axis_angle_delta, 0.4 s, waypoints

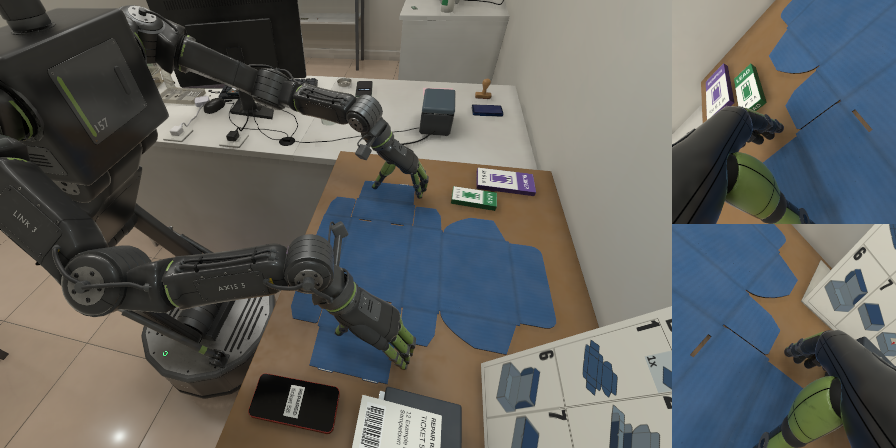R 676 -243 37, -7 -5 -100, 100 -1 -7, 96, tips 15 -12 123, 21 106 124, 4 106 125, -13 107 122, -28 104 102. L 675 174 38, -7 6 -100, -100 1 7, 96, tips 15 12 123, 21 -106 124, 4 -106 125, -13 -107 122, -28 -104 102. Base. Camera 708 -509 609, -20 67 -72, 97 24 -6

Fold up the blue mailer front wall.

right position: 0.0 -0.1 -0.1; rotation: -0.84 -0.38 -0.39 0.1; thumb: 0.0 0.0 0.0; index: 0.0 0.0 0.0; middle: 0.0 0.0 0.0; ring: 0.0 0.0 0.0; little: 0.0 0.0 0.0
left position: -0.1 0.0 -0.2; rotation: -0.45 0.87 0.22 0.3; thumb: 0.0 0.0 0.0; middle: 0.0 0.0 0.0
base: 0.0 0.0 0.0
